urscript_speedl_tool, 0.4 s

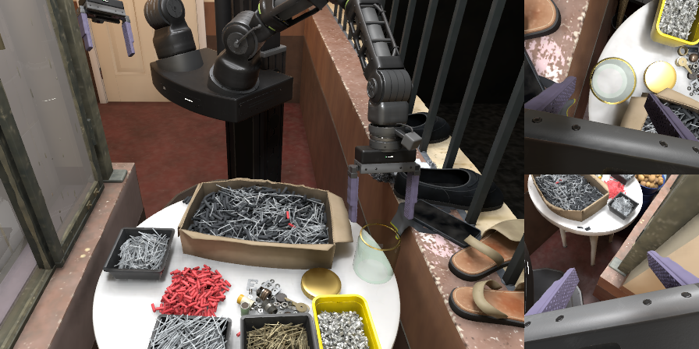R -417 348 1134, 24 73 -64, -69 -33 -64, 110. L 254 550 667, 3 95 -31, -100 0 -9, 110. Camera 1397, 0 56 83, 100 -1 0

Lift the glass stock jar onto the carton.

speedl(in_tool([0.001, 0.000, 0.001, 0.00, 0.00, 0.00]), a=5) # right
rq_move(0) # right
speedl(in_tool([0.000, 0.008, 0.116, 0.00, 0.00, 0.00]), a=5) # left
rq_move(0) # left
